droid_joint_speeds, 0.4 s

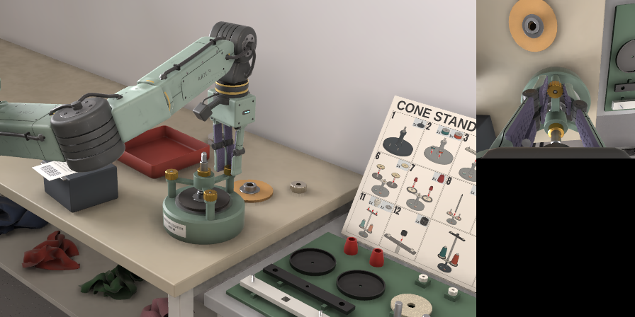R joints 93 101 -77 101 104 -100 16, 595 -324 913, 0 0 -100, -10 -100 0, 23. Torso joints 591. Base. Camera -433 -1293 1571, 67 62 -42, 69 -73 2

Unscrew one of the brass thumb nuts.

[0.01, 0.02, -0.02, 0.00, 0.02, 0.03, -2.20, 0.89, 0.001, 0.000, 0.000, 0.000]
